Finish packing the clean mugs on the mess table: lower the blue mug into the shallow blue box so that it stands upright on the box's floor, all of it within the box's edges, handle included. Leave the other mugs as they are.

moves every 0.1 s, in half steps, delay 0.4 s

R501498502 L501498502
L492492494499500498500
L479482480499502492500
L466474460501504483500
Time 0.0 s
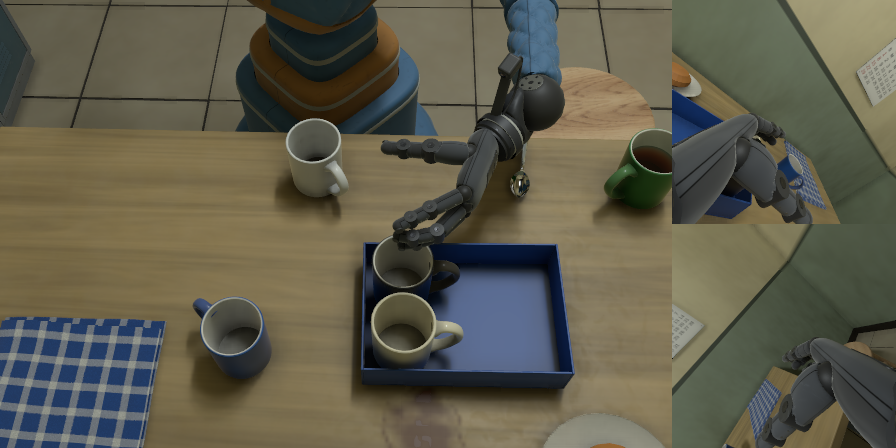C559 R368670454551508414414511450096t517487622i529606624m506607625r482607621e387703572 L510683369401508490490498599096t517513622i529394624m506393625r482393621e562692475

L454472443501504477500
L442476431500504473500
L435482422500506466500
L432492421501506464500
L433506423500504462500
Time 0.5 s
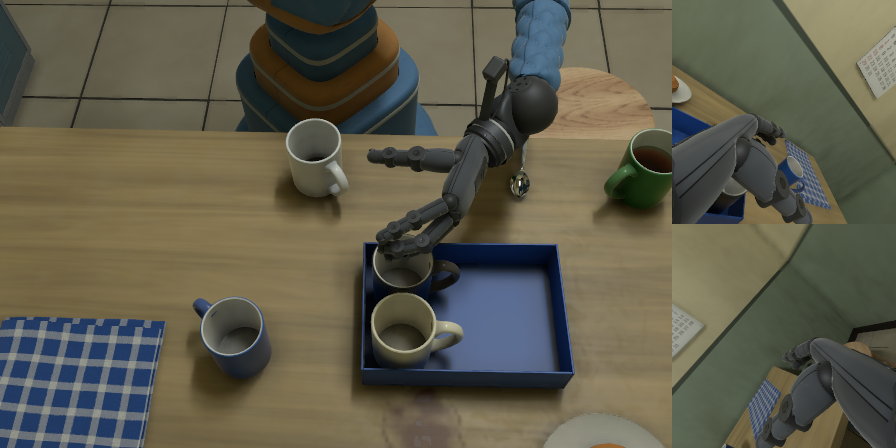C559 R368670454551508414414511450096t517487622i529606624m506607625r482607621e387703572 L504680363402518493492498600096t517513622i529394623m506393625r482393621e567688467

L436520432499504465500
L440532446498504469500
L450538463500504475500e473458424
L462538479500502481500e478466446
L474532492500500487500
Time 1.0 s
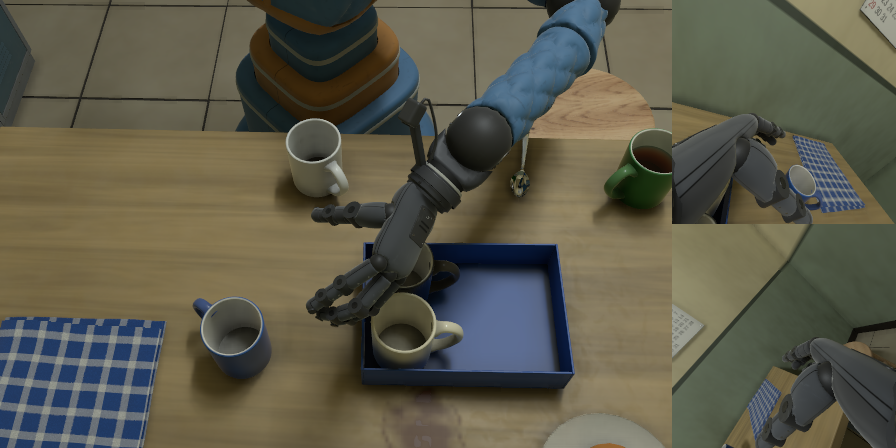C559 R368670454551508414414511450096t517487622i529606624m506607625r482607621e387703572 L486680341412548498498500600096t517513622i529394623m506393625r482393621e574670433

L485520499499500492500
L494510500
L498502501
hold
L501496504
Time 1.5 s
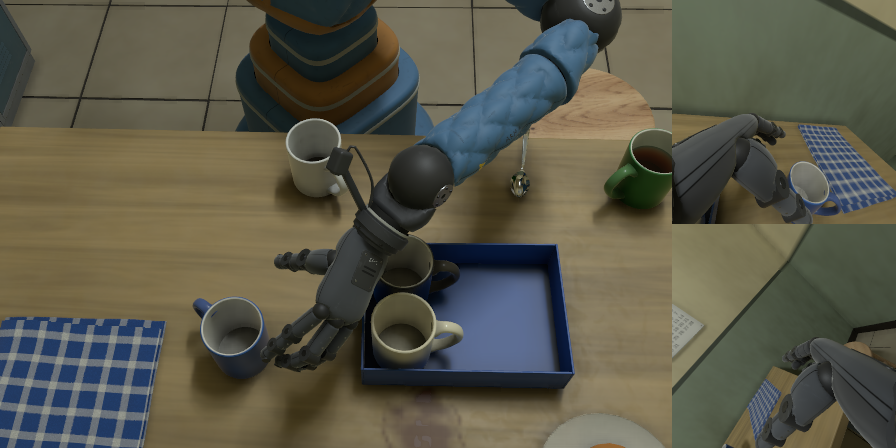C559 R368670454551508414414511450096t517487622i529606624m506607625r482607621e388703572 L475691334423563501501499600096t517513622i529394623m506393625r482393621e567660414

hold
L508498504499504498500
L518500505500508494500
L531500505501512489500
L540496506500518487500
